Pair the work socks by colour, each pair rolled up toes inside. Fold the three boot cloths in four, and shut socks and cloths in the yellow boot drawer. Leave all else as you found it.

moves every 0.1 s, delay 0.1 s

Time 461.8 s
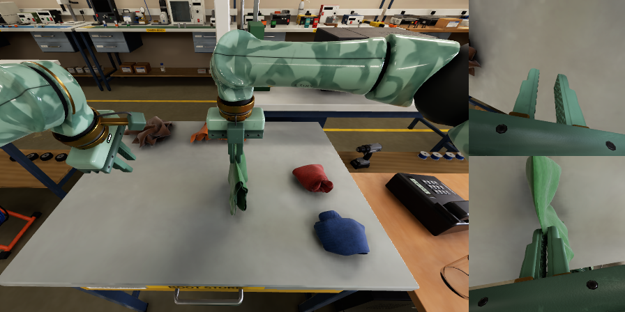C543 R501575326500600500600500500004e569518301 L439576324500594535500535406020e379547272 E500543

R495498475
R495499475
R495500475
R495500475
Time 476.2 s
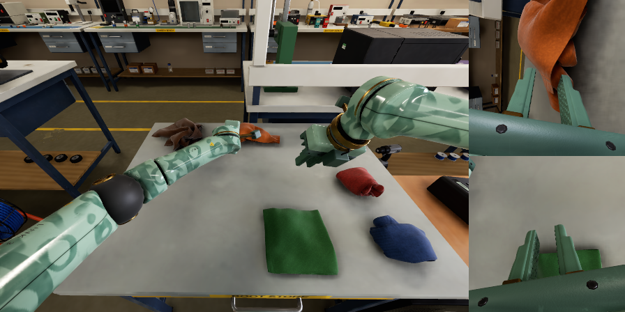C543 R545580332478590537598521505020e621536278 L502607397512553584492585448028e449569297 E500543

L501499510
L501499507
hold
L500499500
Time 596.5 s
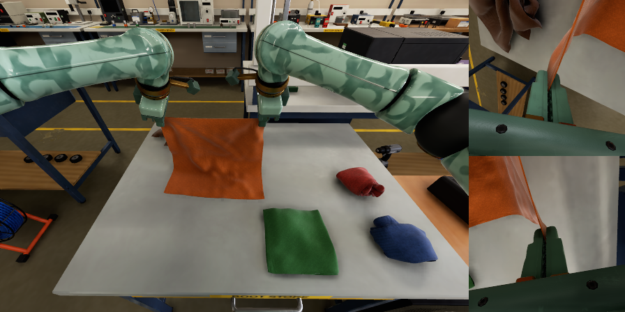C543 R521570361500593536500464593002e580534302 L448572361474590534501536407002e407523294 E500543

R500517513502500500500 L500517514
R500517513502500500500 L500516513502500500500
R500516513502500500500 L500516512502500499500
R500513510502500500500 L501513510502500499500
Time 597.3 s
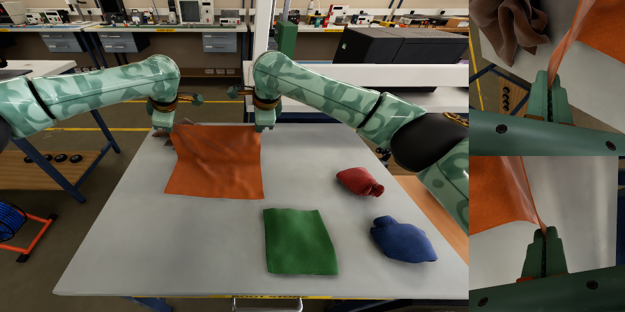C543 R521581370500592538500462592002e576542303 L448583369476590537501539408002e411532297 E500543

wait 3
R500499500
R500499499501500500500 L500499499
R500501494 L500500496501500500500
R500503488502500500500 L501502492502500500500
R500505482503499500500 L501504488503500500500
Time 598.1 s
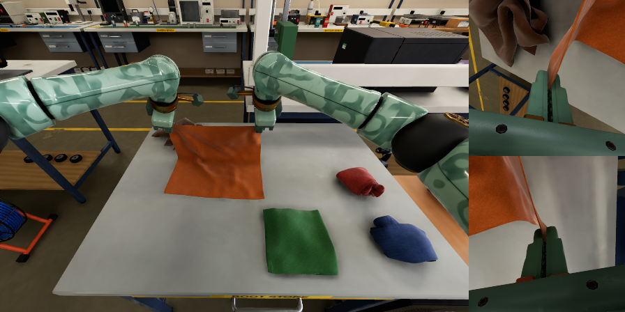C543 R521582369500592539500461592002e577542303 L448583369476589538501539408002e410532297 E500543

R501507478503500500500 L501505486504500500500
R501508477503500500500 L501507485504500500500
R501509477503500500500 L501509484504500500500
R501510478504500500500 L501510484504500500500
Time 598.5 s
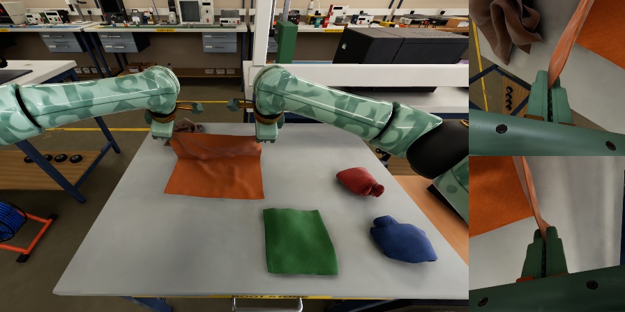C543 R521585359500589545499455589002e585545301 L449586363476587543501545411002e404533294 E500543

R500512479504500500500 L501510484504500499500
R500514480505500500500 L500512484504501499500
R500515481505500500500 L500514484505501499500
R501516482505500500500 L500515485505501499500
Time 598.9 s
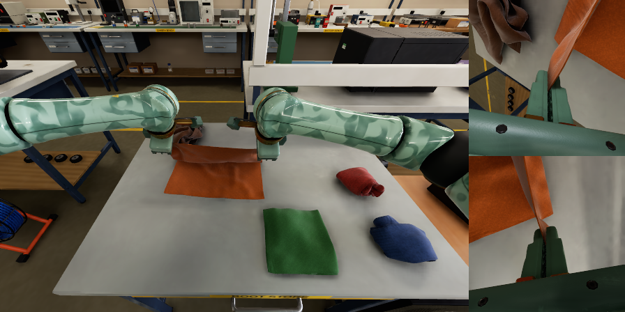C543 R521590352500586550500450586002e589548299 L449591357477584548500550413002e401535292 E500543

R501516484505500500500 L500516485505500499500
R500518484505500500500 L501516485505500499500
R500517484505500500500 L500516485505501499500
R500517484505500500500 L500516486505501499500
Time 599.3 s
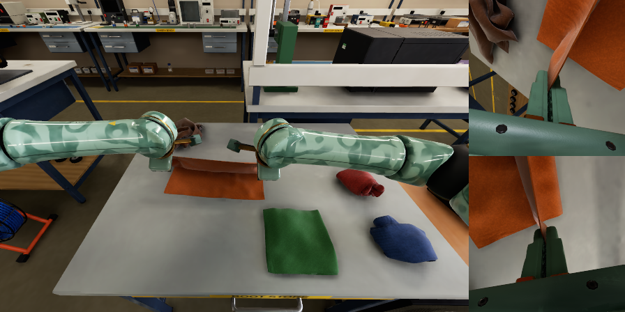C543 R521597344499582557500443582002e592553297 L449598350478581555501556417002e397539289 E500543

R500518484506500500500 L500517486506501498500
R500519485506500500500 L500517486506501498500
R500518487505500500500 L500516487506502499500
R500514490504500500500 L500513490505501499500
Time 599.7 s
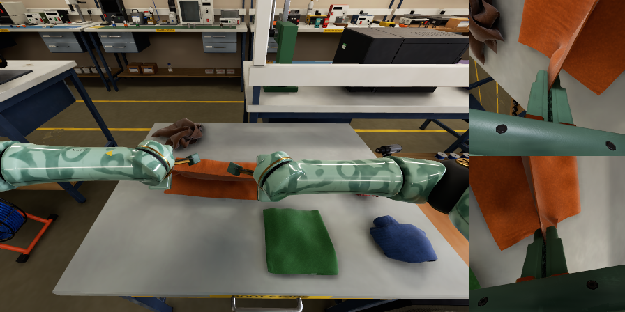C543 R521605338499577563500437577002e594559295 L449605344481576562501563422002e393545287 E500543

R500510492503500500500 L500509492503501499500
R501505496502500500500
hold
hold
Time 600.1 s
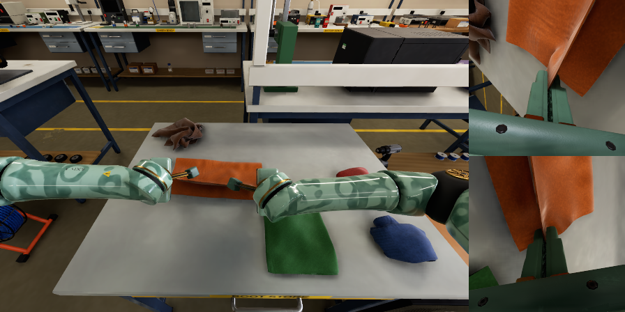C543 R521610335499574567500433574002e594563294 L449609341483573566500567426002e392548285 E500543

hold
R500499496501500500500 L500500496502499500500
R500499493502500499500 L500500491503499500500
R500499491502500499500 L500500489503500500500
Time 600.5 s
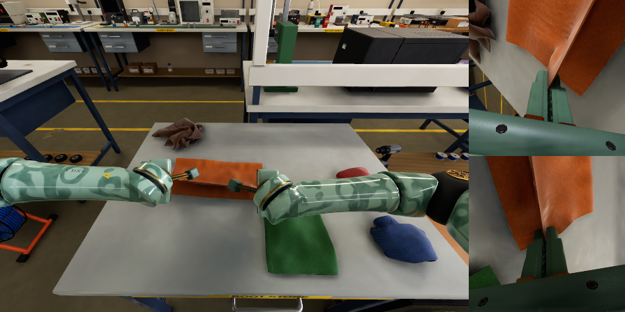C543 R521610334499574568500432574002e594563293 L449609340482572567501568427002e392549285 E500543

R500499492502500499500 L500500491502500500500
R500499495 L500500495
L500500498
hold
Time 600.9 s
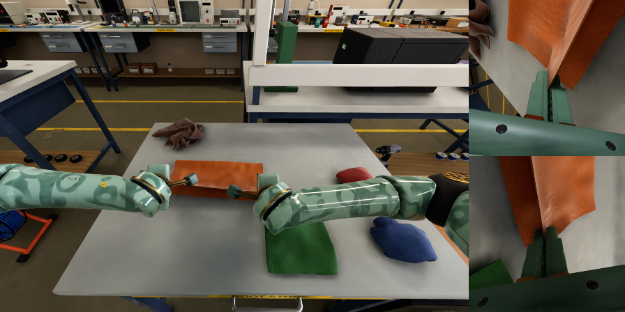C543 R521610331500572569499431572002e594564293 L449610337482571568501569428002e391550284 E500543

hold
R500500500500500501518 L500499499501500500518
hold
R500499500501500500500
hold
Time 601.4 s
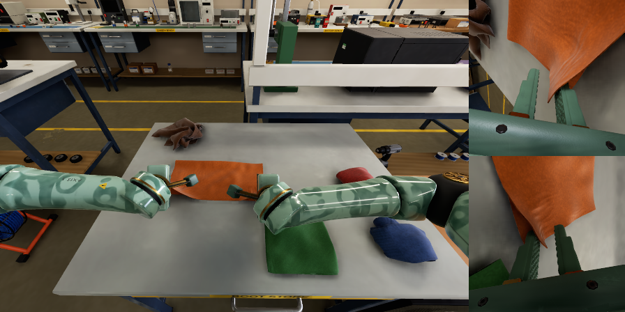C543 R521610331499572569500431572020e594565293 L449609337482570569501570429020e391550284 E500543

hold
hold
R500498493 L500498493
R500495486499500500500 L500495485499500501500e498495499
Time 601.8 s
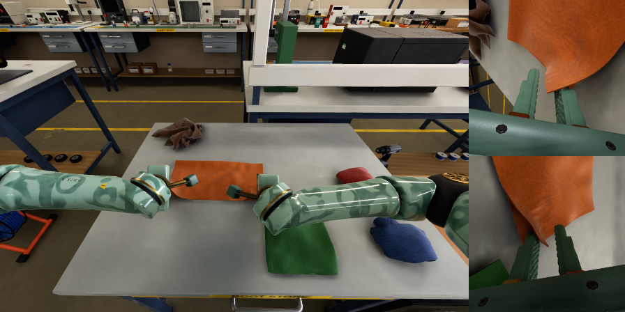C543 R521610330500572570499430572020e594565293 L449609335482570569501570429020e391550284 E500543

R500488481498500500500 L500488479498501500500e495490497
R501481480497500500500 L499481477496501499500
R500475483494500500500 L496476481493502498500
R500473489491501500500 L493474488491503497500
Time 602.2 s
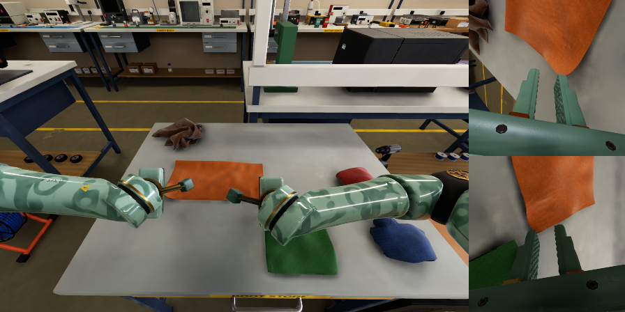C543 R522604323499574567499433574020e594563294 L449604328484574566500567425020e389547283 E500543

R499477494490504501500 L491477494492503496500
R498483497490508503500 L491481497494502497500
R497488501491511505500 L491486500497501498500
R496490504492513506500 L492489502499501498500
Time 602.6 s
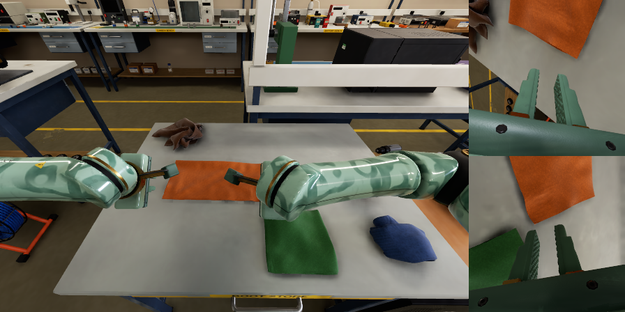C543 R521595321502584554510446583020e592553297 L445594325490581558500559419020e381539275 E500543

R494491506493514506500 L492490503500501498500
R492493507493514506500 L493491504500501498500
R491494509493514506500 L493492505500501498500
R490495511493513506500e488497505 L493493505500501499500
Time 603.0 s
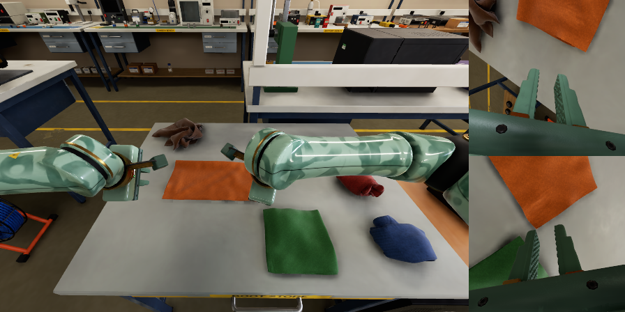C543 R518592325504590544533457584020e587548300 L441590327494581558501558419020e377538270 E500543

R489495511494513506500 L494494505500501499500
R488496511494513506500 L494494506500501498500
R488496512494513507500 L494494507500502498500
R488497511493514507500 L493495507
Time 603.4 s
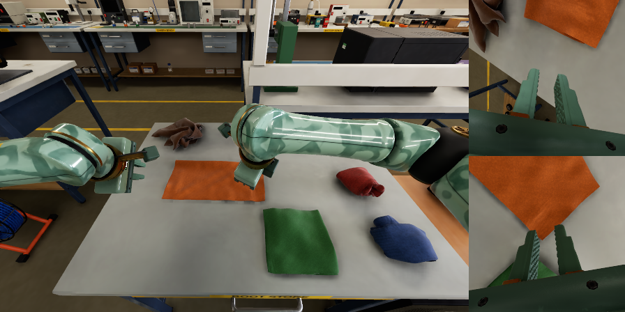C543 R513590329504594535550468580020e583547301 L439588329496581558500558419020e376537268 E500543

R488498511494514506500 L493495506501501499500
R487498511494513506500 L494494506501501498500
R488499509494514505500 L493494506
R490500508495515504500 L493495506
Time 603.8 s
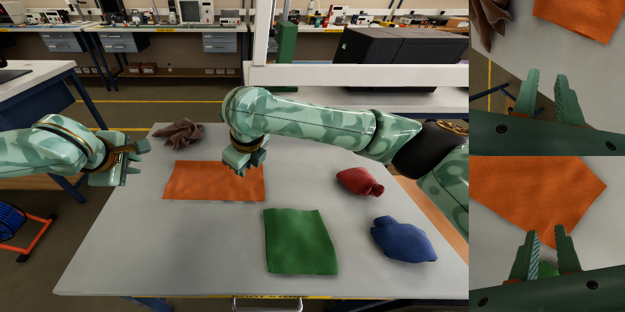C543 R507589334501597523571483568020e576545303 L436585333499581559500559419020e374537264 E500543

R490501508496515503500 L493495507501500500500
R489501508497515502500 L493495507
R489501508497515502500 L493495507501500500500
R489502507496515502500 L493494508502500500500
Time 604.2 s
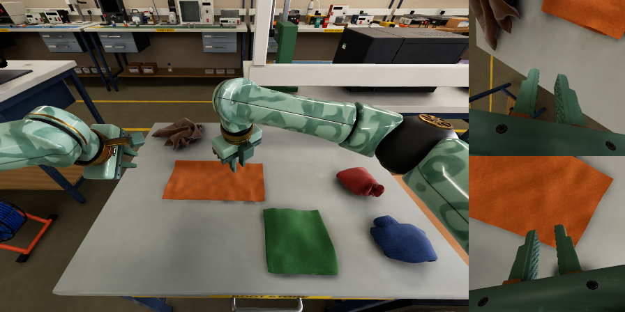C543 R503590337503598518584488554020e570543304 L433584336499580559500559420020e373537263 E500543

R488503507496516502500 L493494509
R488503508497516502500e481502500 L493495509501500500500
R488504508497515502500 L493496509502500500500
R488505507496515502500 L493496509
